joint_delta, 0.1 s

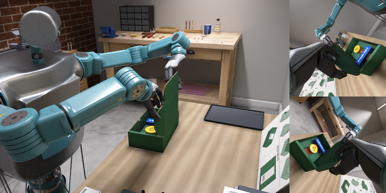R joints 108 20 -81 84 117 -49 -52, 546 79 172, 27 34 -90, -26 93 27, 49, tips 13 14 124, 21 78 125, 5 79 125. L joints 90 68 -57 90 131 -77 -77, 528 295 172, 32 -30 -90, 10 95 -28, 53, tips 13 -11 125, 21 -77 125, 4 -80 126. Torso joints 203. Base. Camera 860 -633 563, -42 82 -40, 90 44 -4

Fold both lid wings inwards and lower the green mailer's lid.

R565522418590402608704482t502505500i500495500m499495500 L487556497600458608604481t502496500i500505500m500506500 B500500500
